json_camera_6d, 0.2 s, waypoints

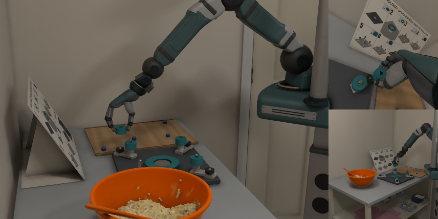R -153 62 1517, 0 99 15, -100 -1 1, 33, tips 15 22 124, 24 69 126, 7 70 125. Base. Camera 606, 0 -96 -28
{"arm": {"position": [-0.153, 0.062, 1.517], "rotation": [-0.015, 0.152, -0.988, -1.000, -0.005, 0.014], "gripper": 0.033, "thumb": [0.015, 0.022, 0.124], "index": [0.024, 0.069, 0.126], "middle": [0.007, 0.070, 0.125]}, "base": [0.000, 0.000, 0.000]}

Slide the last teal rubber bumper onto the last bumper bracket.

{"arm": {"position": [-0.133, 0.074, 1.466], "rotation": [0.071, 0.152, -0.986, -0.997, 0.020, -0.069], "gripper": 0.018, "thumb": [0.016, 0.030, 0.123], "index": [0.023, 0.064, 0.125], "middle": [0.007, 0.067, 0.124]}, "base": [0.000, 0.000, 0.000]}
